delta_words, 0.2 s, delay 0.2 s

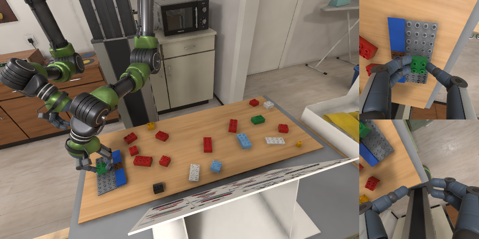R -442 425 499, 0 100 0, -100 0 6, 40, tips 0 -29 130, 12 28 131, -12 28 131. L -320 496 361, 5 100 3, -91 6 -40, 25, tips 0 20 144, 12 -22 146, -12 -22 146. Camera 547, -6 64 76, 100 9 0

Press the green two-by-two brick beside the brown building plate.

R right 0 open 1t500500500i500500500m500500500 L right 3 down 12 tipaway 0 close 15t500473488i500526489m500526489
